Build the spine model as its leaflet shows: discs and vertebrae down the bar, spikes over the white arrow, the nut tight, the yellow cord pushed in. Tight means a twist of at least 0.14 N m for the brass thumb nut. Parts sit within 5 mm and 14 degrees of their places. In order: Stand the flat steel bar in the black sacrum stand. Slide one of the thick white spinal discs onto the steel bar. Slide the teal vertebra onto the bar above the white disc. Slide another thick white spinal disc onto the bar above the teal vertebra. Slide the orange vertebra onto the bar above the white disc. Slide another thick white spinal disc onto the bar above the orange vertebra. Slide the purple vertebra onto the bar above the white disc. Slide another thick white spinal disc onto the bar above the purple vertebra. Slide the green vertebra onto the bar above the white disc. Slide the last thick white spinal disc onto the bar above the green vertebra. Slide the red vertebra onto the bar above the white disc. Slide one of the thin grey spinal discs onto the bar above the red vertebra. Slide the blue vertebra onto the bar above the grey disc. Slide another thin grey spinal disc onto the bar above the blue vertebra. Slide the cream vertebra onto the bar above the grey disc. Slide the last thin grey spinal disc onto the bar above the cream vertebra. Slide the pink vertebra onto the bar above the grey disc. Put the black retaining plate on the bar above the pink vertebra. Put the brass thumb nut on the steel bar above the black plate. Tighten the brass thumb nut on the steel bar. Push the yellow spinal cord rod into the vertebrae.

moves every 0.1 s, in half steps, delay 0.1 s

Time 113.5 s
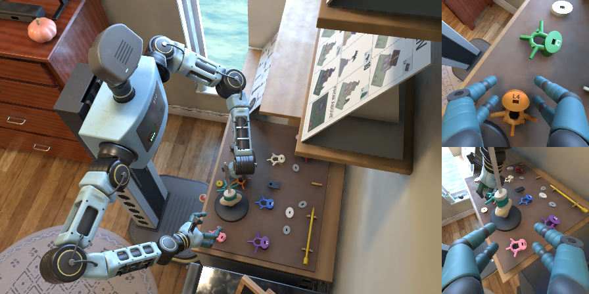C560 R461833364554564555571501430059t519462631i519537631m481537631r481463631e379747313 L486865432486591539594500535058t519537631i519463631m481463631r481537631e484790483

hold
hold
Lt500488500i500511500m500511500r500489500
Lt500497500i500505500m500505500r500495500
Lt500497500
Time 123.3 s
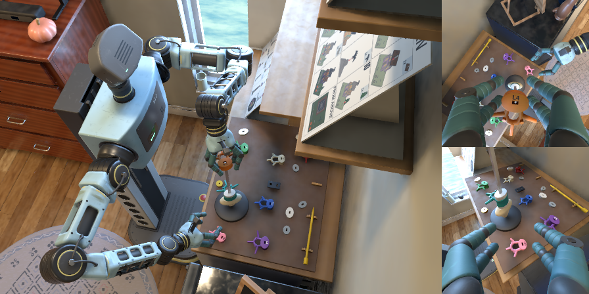C560 R461833364554564555571501430059t519462631i519537631m481537631r481463631e379747313 L481778393513591462405500468034t519525631i519475631m481472631r481528631e493759481

L499508504493500498500
L500518506484500496500
L498534509473500491500e503536553
L497544511464502489500
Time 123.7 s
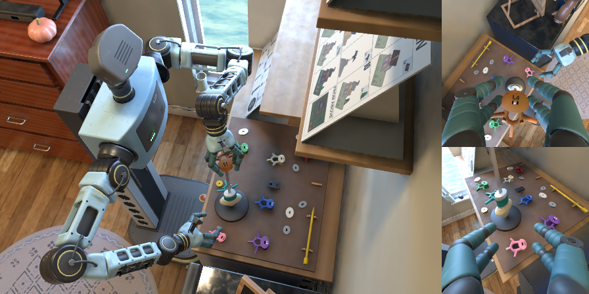C560 R461833363554564555571501430059t519462631i519537631m481537631r481463631e379747313 L481781393516588454405500468034t519525631i519475631m481472631r481528631e494762485

L495554514459502486500
L493556514457500484500r500461482
L491558515455500485500r500486491
L491564515457500486500m500515491r500488493
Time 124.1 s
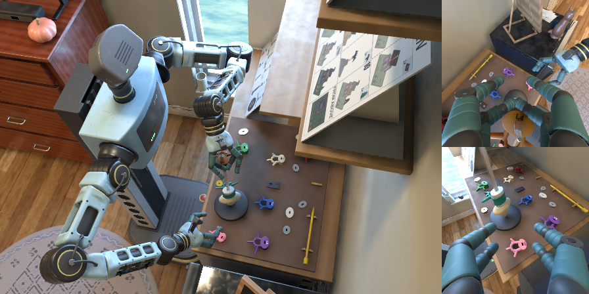C560 R461833363554564555571501430059t519462631i519537631m481537631r481463631e379747313 L481791394523571434405500468034t519525631i519475631m481495625r481505625e491774500

L493586514466502490500m500506497r500491495
L495610512480502493500m500489505r500507503e455572557
L496632509m500484506r500514505e455566541
L498640507m500484505r500517505e458558528
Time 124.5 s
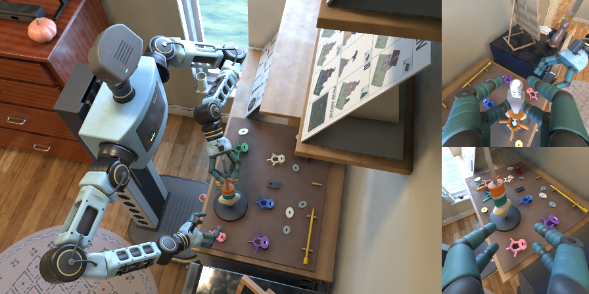C560 R461833364554564555571500430059t519462631i519537631m481537631r481463631e379747313 L480808395525559423405500469034t519525631i519475631m481488628r481512627e484788510

L498626507m500484503r500517504e461550518
L497604505m500491502r500510503e470540510
L497570505m500495501r500505501
L497542503
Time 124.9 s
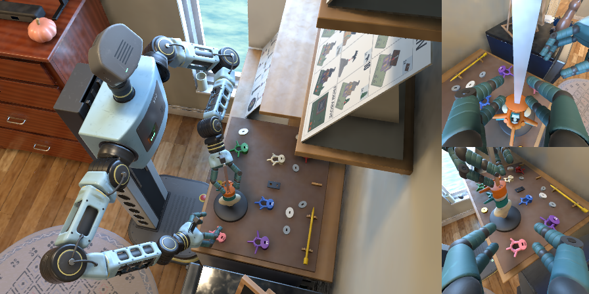C560 R461833364554564555571501430059t519462631i519537631m481537631r481463631e379747313 L480828395525559423405500469034t519525631i519475631m481475631r481526631e478795513

hold
L501516504r500500501
hold
hold
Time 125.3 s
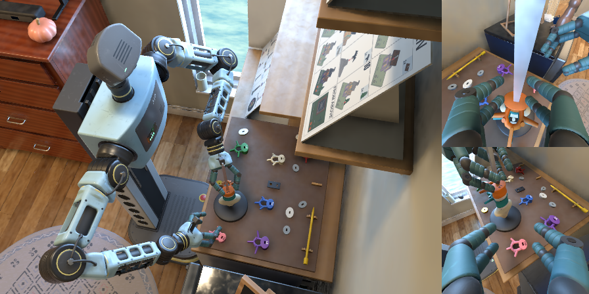C560 R461833364554564555571500430059t519462631i519537631m481537631r481463631e379747313 L479828395525558422405499469034t519525631i519475631m481473631r481525630e478796513

L503502503t500509500i500491500m500492500r500511502
L500490508m500490500r500513502
L489474538r500514501
L480464573m500496500r500513501e489470569
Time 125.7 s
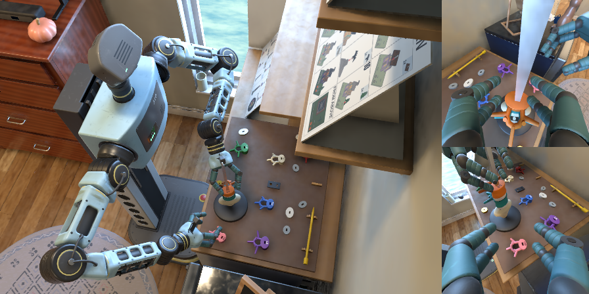C560 R461834363553564555571501430059t519462631i519537631m481537631r481463631e379747313 L479827397525559423405499469050t519533631i519467631m481466631r481534632e478795515

L498472604502496499500m500500499r500503500e478452599
L526492617504492501500m500501500r500498500e469438609
L561514616507488504500r500496499
L583528611509486504500r500496499
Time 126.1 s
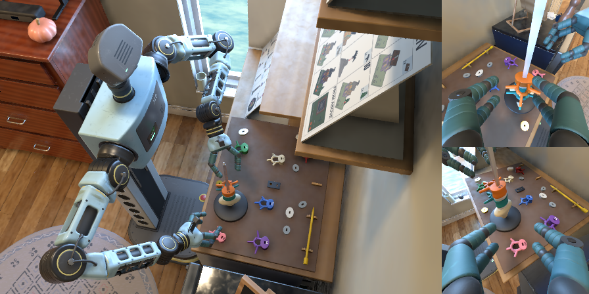C560 R461833364554564555571500430059t519462631i519537631m481537631r481463631e379747313 L482824416528561425406500465052t519534631i519466631m481466631r481537632e473785533

L598534605512484505500
L603532595512484505500r500499500
L606514559507484502500
L605492514502486499500e523484486
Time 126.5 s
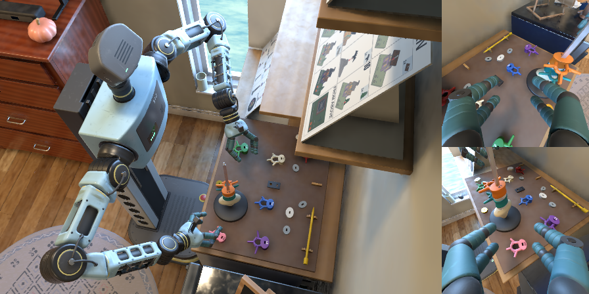C560 R461833364554564555571500430059t519462631i519537631m481537631r481463631e379747313 L500830433532566432410499457052t519534631i519466631m481466631r481534631e468776543

L583474454497490495500e547508451
L558468404492492494500e560530422
L547488378492486494500e560554396
L547518372495478495500e550570375
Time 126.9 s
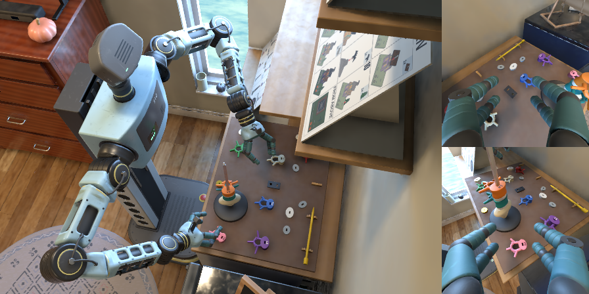C560 R461833364554564555571500430059t519462631i519537631m481537631r481463631e379747313 L514826420538563432413500451052t519534631i519466631m481466631r481534631e477780531

L554550383498466499500e532580361
L559572394502456501500e514582354
L561588408502452501500e499576352
L561596416504452501500e486562351
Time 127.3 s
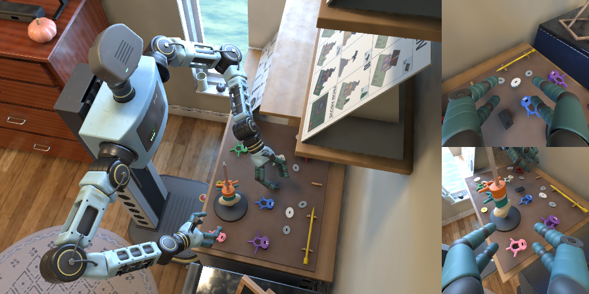C560 R461833364554564555571500430059t519462631i519537631m481537631r481463631e379747313 L525838400552564443426499433052t519534631i519466631m481466631r481534631e482793506

L559596425504454501500e476548351
L553590433504458501500e469530355
L540572448502468501500
L526550464502478499500
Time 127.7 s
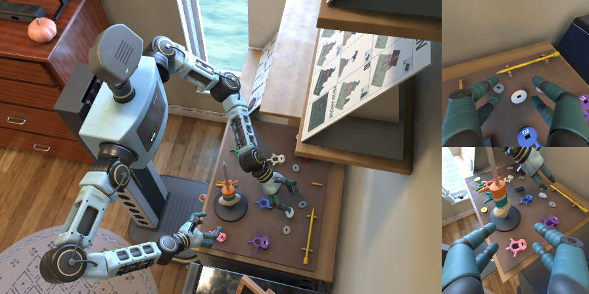C560 R461833363554564555571501430059t519462631i519537631m481537631r481463631e379747313 L536854388563566459445500416052t519534631i519466631m481466631r481534631e477800481

L512526482500488500500
hold
L498502501
hold
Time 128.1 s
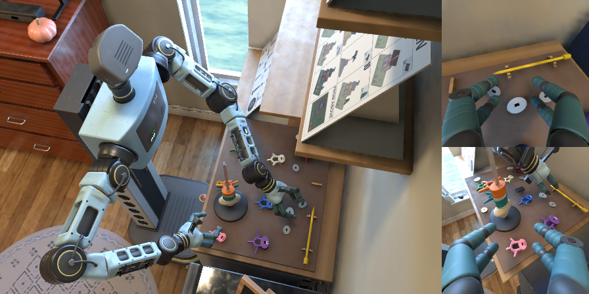C560 R461833364554564555571500430059t519462631i519537631m481537631r481463631e379747313 L538858386565566463450501414052t519534631i519466631m481466631r481534631e475800475

hold
hold
L498498501
L496506501499498498500e487510491
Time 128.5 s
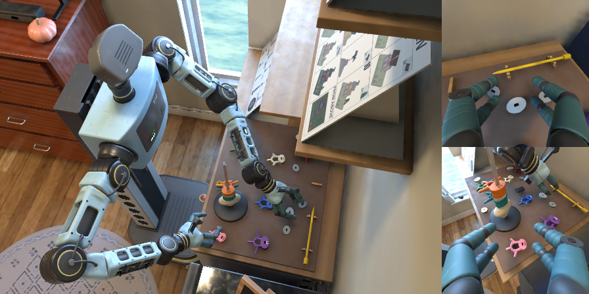C560 R461833363554564555571501430059t519462631i519537631m481537631r481463631e379747313 L538858386565566463450501414052t519534631i519466631m481466631r481534631e475800475

L494520500499494498500e473520482
L492534500499494498500e465526476
L492540502e464524474
L495538503e472516478
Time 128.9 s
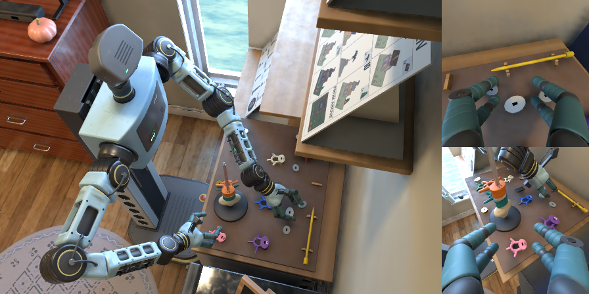C560 R461833364554564555571501430059t519462631i519537631m481537631r481463631e379747313 L537863385566566464452501412052t519534631i519466631m481466631r481534631e470804472

L497528503
L497518503
hold
hold
